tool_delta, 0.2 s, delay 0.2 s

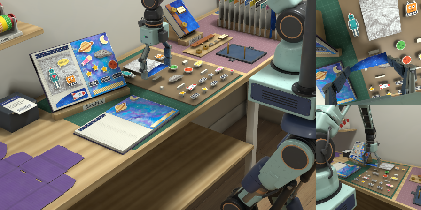R -42 850 1777, 0 100 0, 63 0 77, 123. Base. Camera 917, -2 49 87, 100 4 0

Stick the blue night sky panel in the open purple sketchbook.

R454417488500499499496 B500500500
